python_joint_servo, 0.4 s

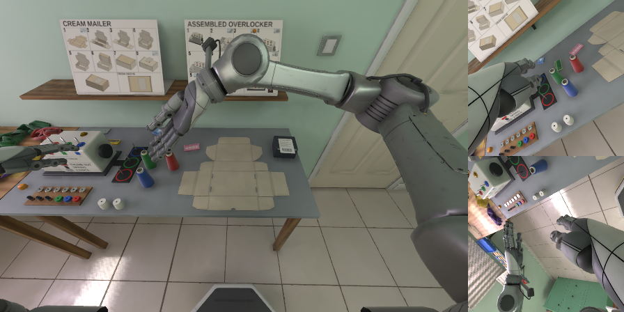R joints 85 38 -62 107 -59 41 -40, 410 198 1278, -36 92 17, 8 21 -98, 39, tips 30 105 101, 29 155 105, 5 166 110, -19 156 105. L joints 25 147 -67 139 -17 3 133, 364 457 1104, 0 0 -100, -100 0 0, 39, tips 30 -105 101, 29 -155 104, 5 -166 110, -19 -156 105. Torso joints 747. Base. Head 0 46. Camera 135 2 1447, 69 0 -72, 0 -100 0
right.servo_j([1.477, 0.656, -1.090, 1.861, -1.026, 0.708, -0.704])
right.gripper.move(0.039)
right.move_thumb(0.030, 0.105, 0.101)
right.move_index(0.029, 0.155, 0.105)
right.move_middle(0.005, 0.166, 0.110)
right.move_ring(-0.019, 0.156, 0.105)
left.servo_j([0.433, 2.567, -1.168, 2.428, -0.304, 0.052, 2.326])
left.gripper.move(0.039)
left.move_thumb(0.030, -0.105, 0.101)
left.move_index(0.029, -0.155, 0.104)
left.move_middle(0.005, -0.166, 0.110)
left.move_ring(-0.019, -0.156, 0.105)
torso.move(0.747)
base.move(0.000, 0.000, 0.000)
head.move(0.002, 0.801)

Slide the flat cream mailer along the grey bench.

right.servo_j([1.231, 0.749, -1.032, 1.944, -0.470, 0.087, -0.178])
right.move_index(0.029, 0.154, 0.105)
right.move_middle(0.005, 0.165, 0.110)
left.servo_j([0.431, 2.564, -1.169, 2.428, -0.306, 0.049, 2.325])
left.move_ring(-0.019, -0.157, 0.105)
